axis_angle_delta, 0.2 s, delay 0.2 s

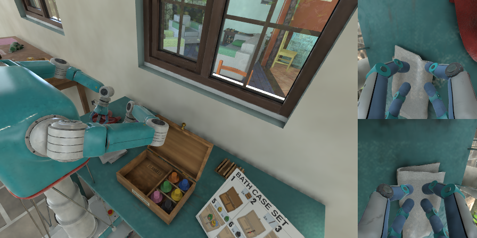R 334 -85 72, -50 1 -87, -62 70 36, 20, tips 0 -17 123, 19 0 122, 0 16 123, -16 0 123. L 340 149 73, -47 0 -88, 61 72 -33, 35, tips 0 24 123, 24 0 123, 0 -24 123, -24 0 123. Base. Camera -80 -699 811, 67 42 -61, 59 -80 10

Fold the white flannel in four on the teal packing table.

right position: -0.1 0.1 1.3; rotation: 0.02 -1.00 -0.01 6.1; gripper: 3.5; thumb: 0.0 -0.7 0.1; index: 0.5 0.0 0.1; middle: 0.0 0.8 0.1; ring: -0.8 0.0 0.1
left position: 0.0 0.6 1.3; rotation: -0.04 -1.00 -0.01 6.1; gripper: 3.5; index: 0.0 0.0 0.0; middle: 0.0 0.0 0.1; ring: -0.1 0.0 0.1
base: 0.0 0.0 0.0
